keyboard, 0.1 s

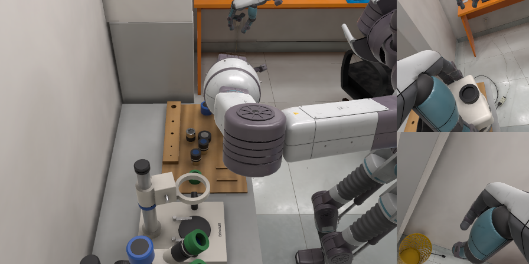R 163 840 1470, -18 98 3, -97 -18 16, 15, tips 22 33 154, 23 83 155, 9 55 93. L 120 888 1070, 18 98 4, 28 -1 -96, 93, tips 23 -2 154, 33 -116 155, 8 -116 154. Base. Camera 1893, 0 70 71, 100 0 0

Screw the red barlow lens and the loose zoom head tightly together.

L> d1 f1 q6 x15
